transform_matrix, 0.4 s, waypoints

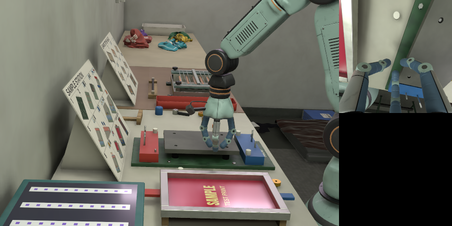R 271 -191 82, -1 0 -100, -23 -97 0, 25, tips 0 -21 146, 18 10 147, -18 10 147. Base. Camera 475 1035 561, -5 -95 -30, -100 3 5
matrix: 0.974 -0.225 -0.013 0.271 -0.225 -0.974 -0.002 -0.191 -0.013 0.004 -1.000 0.082; gripper: 0.025; thumb: 0.000 -0.021 0.146; index: 0.018 0.010 0.147; middle: -0.018 0.010 0.147
base: 0.000 0.000 0.000

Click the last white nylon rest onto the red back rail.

matrix: 0.997 -0.083 -0.005 0.370 -0.083 -0.997 0.002 -0.163 -0.006 -0.002 -1.000 0.059; thumb: 0.000 -0.020 0.146
